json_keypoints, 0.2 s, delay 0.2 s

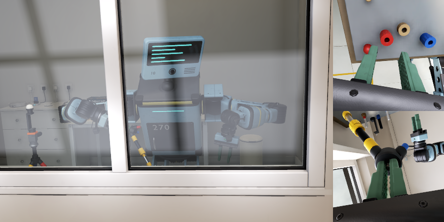R 521 -147 295, -2 90 -44, -100 1 6, 6. L 368 285 98, -5 -16 -99, -21 -96 16, 33. Base. Camera 2051 221 643, -98 -12 -17, -11 99 -4
{"right": {"points": [522.6, -254.6, 347.8, 533.6, -146.9, 294.5, 507.5, -146.6, 296.1]}, "left": {"points": [373.3, 303.7, 216.6, 362.0, 259.3, 102.5, 373.2, 310.8, 93.9]}, "base": [0.0, 0.0, 0.000]}

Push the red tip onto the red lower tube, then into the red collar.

{"right": {"points": [522.3, -254.6, 348.2, 530.3, -146.8, 295.1, 510.3, -146.6, 296.3]}, "left": {"points": [337.7, 311.6, 175.5, 331.0, 286.4, 55.4, 348.7, 336.8, 55.7]}}
